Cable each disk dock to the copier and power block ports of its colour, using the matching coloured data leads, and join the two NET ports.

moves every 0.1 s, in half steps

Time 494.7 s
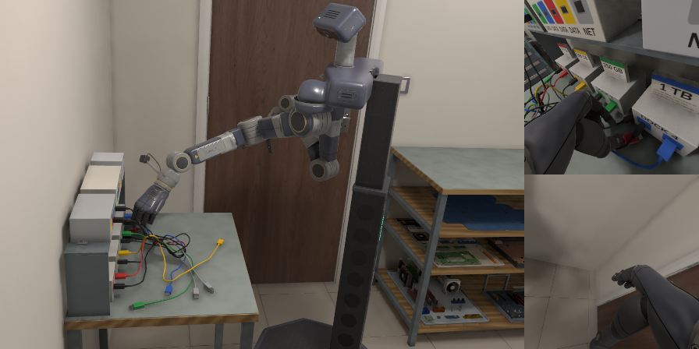C522 R506683780500600500404500529096t515488623i521606624m504606625r487607622l472604602e575686742 L414705630468594511531499595005t515467624i515439625m506457575r490460566l479461560e501640695

L501516503e501508496
L503516503
L505512510
L506510513
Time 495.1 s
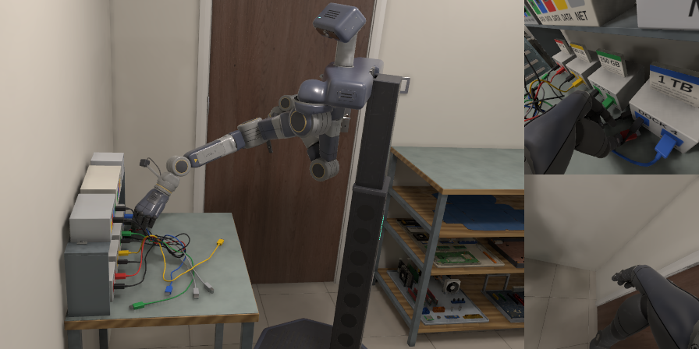C522 R506683780500600500404500529096t515488623i521606624m504606625r487607622l472604602e575686742 L414709632467594511531499595004t516467624i515439625m506457575r490460566l479461560e502641694

L507510511
L505510508
L504508506t498503501
Lt497504501
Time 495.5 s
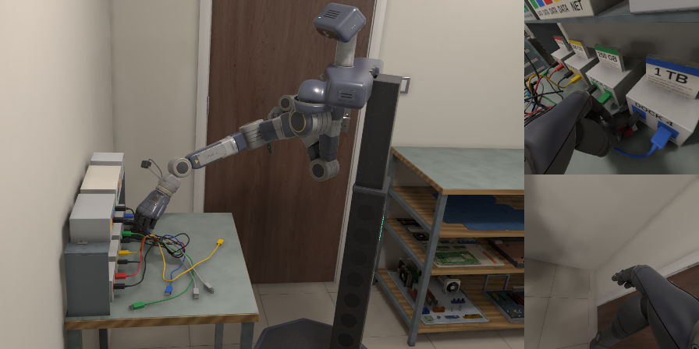C522 R506683780500600500404500529096t515488623i521606624m504606625r487607622l472604602e575686742 L415711634467594511531499595001t518464624i515439625m506457575r490460566l479461560e504643695

Lt496505501
Lt495506501
L504500501t495511501i500497500
L505500504499500497500t494512501
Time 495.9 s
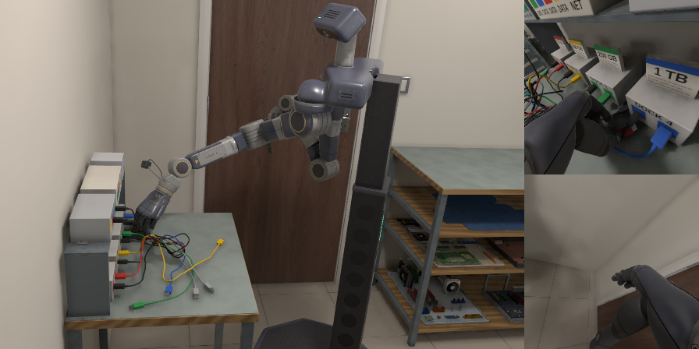C522 R506683780500600500404500529096t515488623i521606624m504606625r487607622l472604602e575686742 L415711634467594511531499595001t517464624i515439625m506457575r490460566l479461560e504643695

L507500509498500495500t494512501
L508504512498500493500t494512501
L508506512498500493500t493513502
L507508509497500490500t492515502
